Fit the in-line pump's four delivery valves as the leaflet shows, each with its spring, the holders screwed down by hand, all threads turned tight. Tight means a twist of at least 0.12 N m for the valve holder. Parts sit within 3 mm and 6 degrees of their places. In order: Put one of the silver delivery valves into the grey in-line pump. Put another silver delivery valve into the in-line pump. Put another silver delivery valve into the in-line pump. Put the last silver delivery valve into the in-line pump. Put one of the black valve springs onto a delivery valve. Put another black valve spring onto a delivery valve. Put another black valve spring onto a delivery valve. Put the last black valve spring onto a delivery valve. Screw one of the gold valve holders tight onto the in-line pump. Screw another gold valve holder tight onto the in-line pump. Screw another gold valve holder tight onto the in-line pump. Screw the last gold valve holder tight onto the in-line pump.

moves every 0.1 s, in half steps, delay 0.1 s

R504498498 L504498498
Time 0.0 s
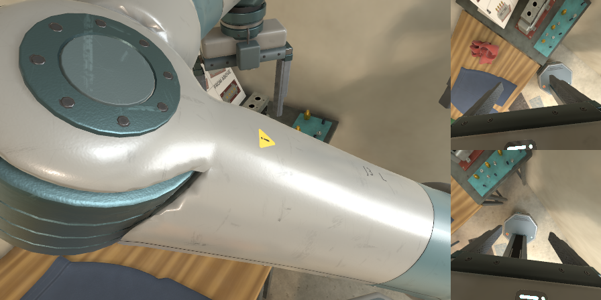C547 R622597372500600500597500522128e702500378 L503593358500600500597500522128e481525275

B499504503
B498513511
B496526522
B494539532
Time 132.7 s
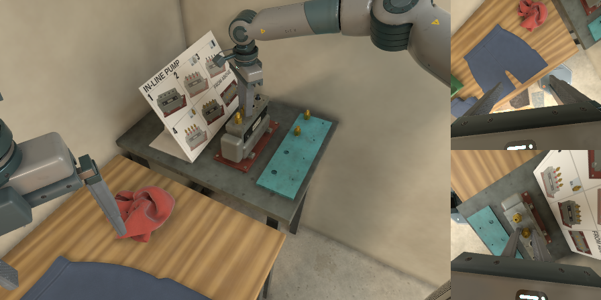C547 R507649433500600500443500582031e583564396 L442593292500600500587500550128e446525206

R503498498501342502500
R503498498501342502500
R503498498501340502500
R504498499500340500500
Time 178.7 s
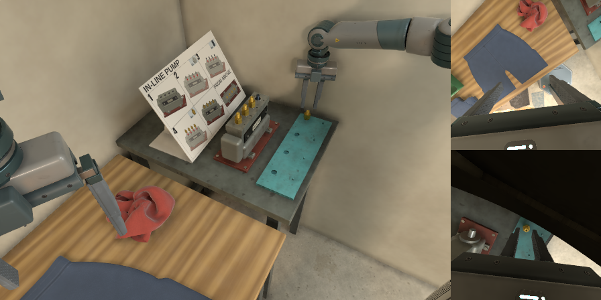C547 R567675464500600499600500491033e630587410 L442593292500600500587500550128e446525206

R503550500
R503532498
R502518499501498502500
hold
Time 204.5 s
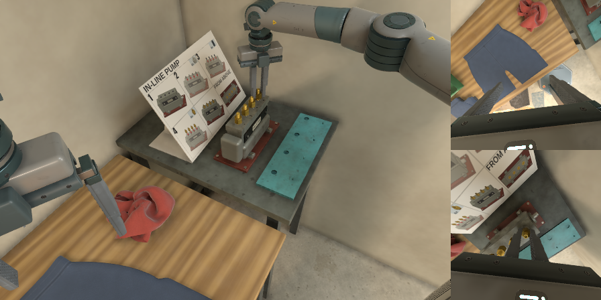C547 R519649453500600500599500515021e586578400 L442593292500600500587500550128e446525206

R505498496500644500500
R505498496500648500500
R505498496500650500500
R505498496500652500500
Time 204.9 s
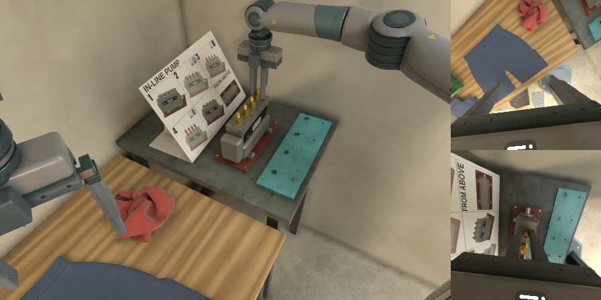C547 R519649453500600500575500433021e586577400 L442593292500600500587500550128e446525206

R505498496500652500500
R505498496500652500500
R505498496500652500500
R505498496500652500500
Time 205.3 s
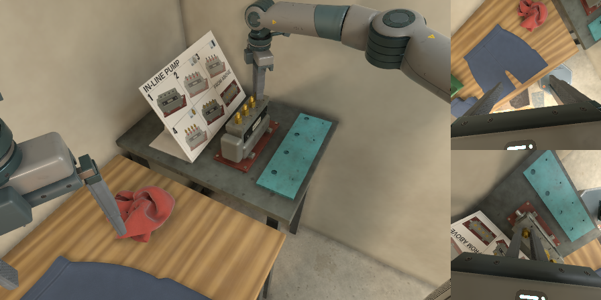C547 R519649453500600500501500400021e586576399 L442593292500600500587500550128e446525206

R505498496500652500500
R505498496500652500500
R505498496500652500500
R505498496500652500500e487498492
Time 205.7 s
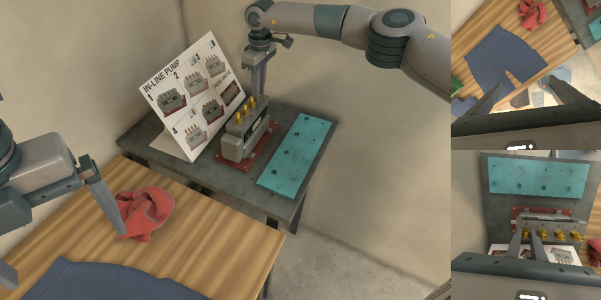C547 R519649453500600500427500432021e586576399 L442593292500600500587500550128e446525206

R505498496500652500500
R505498496500652500500
R505498496500652500500
R505498496500652500500
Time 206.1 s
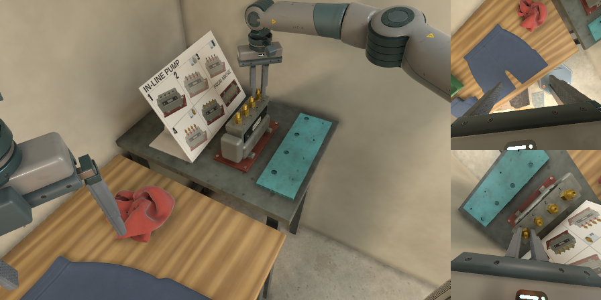C547 R519649453500600500400500509021e585575399 L442593292500600500587500550128e446525206

R505498496500650500500
R505498496500650500500
R505498496500652500500
R505498496500652500500e487494492
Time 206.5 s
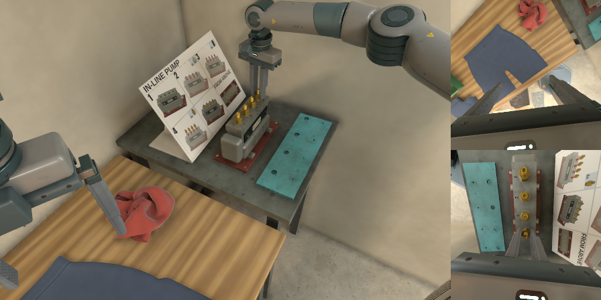C547 R519649453500600500439500579021e585574399 L442593292500600500587500550128e446525206

R505498496500652500500
R505498496500648500500
R505498496500614500500
R505498496500570500510
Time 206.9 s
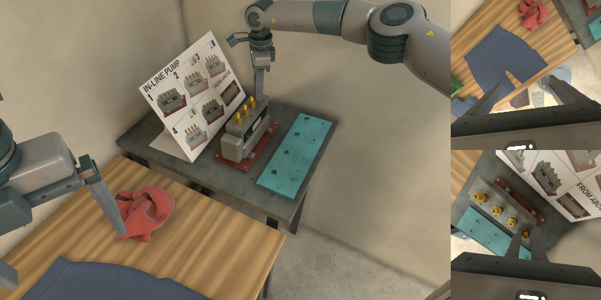C547 R519649453500600500513500599021e585572398 L442593292500600500587500550128e446525206

hold
hold
hold
hold
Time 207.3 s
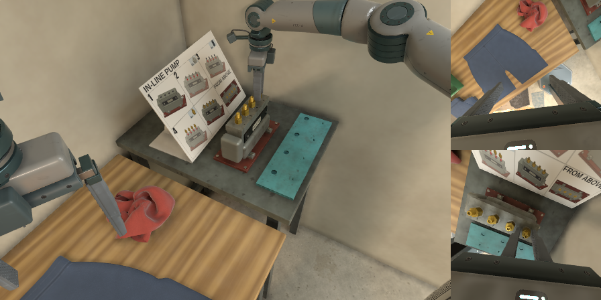C547 R519649453500600500527500596031e585572398 L442593292500600500587500550128e446525206

hold
R503498498500454500500
R503498498500408500500
R503498498500370500500
R503498498500356500500
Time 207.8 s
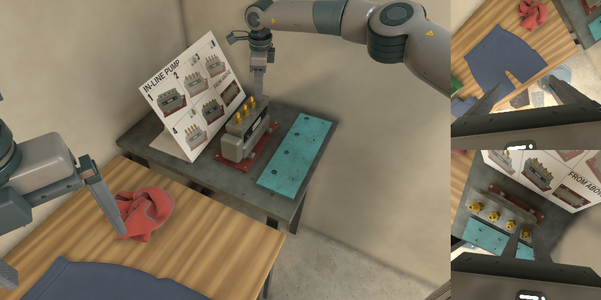C547 R519649453500600500499500600031e584573398 L442593292500600500587500550128e446525206

R504500499500352500500
R503500498500350500500
R506500498500348500500
R503498498501348502500
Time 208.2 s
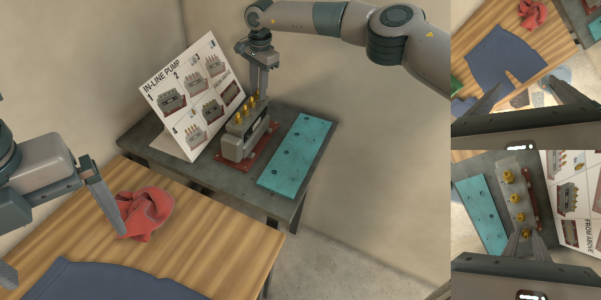C547 R519649453501600500427500568031e585574399 L442593292500600500587500550128e446525206

R503498498501348502500
R503496498500348500500
R503496498500348500500
R503498498500348500500
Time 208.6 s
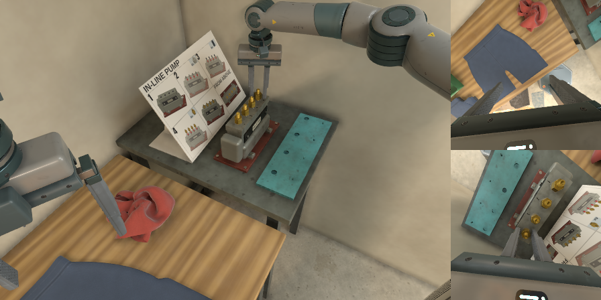C547 R519649453500600500400500491031e585575399 L442593292500600500587500550128e446525206

R503498498500350500500
R506500498500350500500
R505498496500348500500
R506498498500348500500
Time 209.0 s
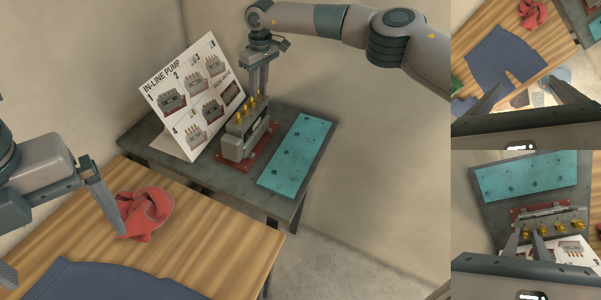C547 R519649453500600500439500421031e586576399 L442593292500600500587500550128e446525206

R503498498500348500500
R503498498500348500500
R503498498500348500500
R503498498500348500500
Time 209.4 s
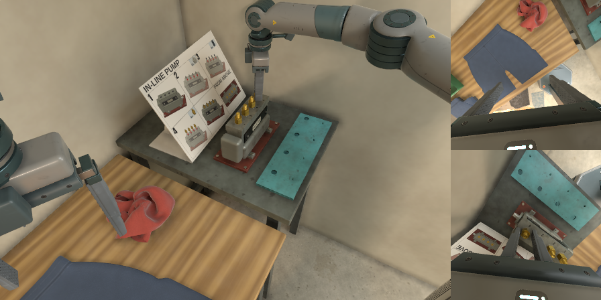C547 R519649453500600500518500402031e586577400 L442593292500600500587500550128e446525206

R503498498500350500500
R504498499500350500500
R504498499500348500500
R503498498500348500500
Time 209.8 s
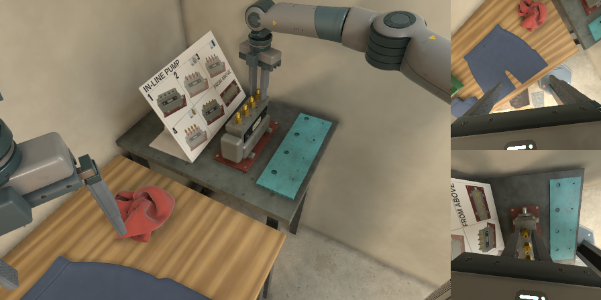C547 R519649453500600500584500446031e586578400 L442593292500600500587500550128e446525206

R505498496500352500500
R505498496500386500500
R504498499500430500469
hold
